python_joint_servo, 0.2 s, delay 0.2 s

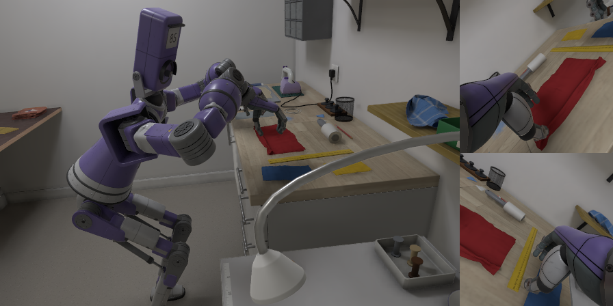R joints 137 54 -74 121 69 -89 63, 535 -163 988, 11 1 -99, 99 3 11, 46, tips 15 16 124, 21 77 125, 4 78 125, -12 78 122. L joints 121 52 -58 123 70 -88 46, 522 133 967, 8 -1 -100, -94 33 -8, 47, tips 15 -16 124, 21 -78 126, 4 -77 125, -12 -77 121. Torso joints 264. Base. Camera 367 -1184 1368, 2 91 -40, 100 -6 -8
right.servo_j([2.383, 0.949, -1.289, 2.116, 1.200, -1.550, 1.099])
right.gripper.move(0.046)
right.move_thumb(0.015, 0.016, 0.124)
right.move_index(0.021, 0.077, 0.125)
right.move_middle(0.004, 0.078, 0.125)
right.move_ring(-0.012, 0.078, 0.122)
left.servo_j([2.105, 0.904, -1.014, 2.138, 1.217, -1.532, 0.804])
left.gripper.move(0.047)
left.move_thumb(0.015, -0.016, 0.124)
left.move_index(0.021, -0.078, 0.126)
left.move_middle(0.004, -0.077, 0.125)
left.move_ring(-0.012, -0.077, 0.121)
torso.move(0.264)
base.move(0.000, 0.000, 0.000)

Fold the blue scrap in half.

right.servo_j([2.359, 1.093, -1.235, 1.994, 1.254, -1.482, 0.853])
right.gripper.move(0.047)
left.servo_j([2.077, 0.843, -0.994, 1.983, 1.348, -1.418, 0.445])
left.move_index(0.021, -0.077, 0.125)
left.move_middle(0.004, -0.078, 0.125)
left.move_ring(-0.012, -0.078, 0.121)
